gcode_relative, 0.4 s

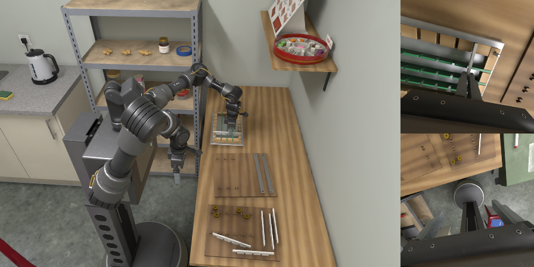R 289 -40 332, 0 0 -100, 0 -100 0, 110. L 488 548 56, -3 0 -100, 5 -100 0, 4. Base. Camera 482 -855 1268, -10 75 -66, 99 12 -1

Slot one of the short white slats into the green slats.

T2 G91 G1 X-0.2 Y0.3 Z-5.8 A0.0 B0.0 C0.0 S0.3
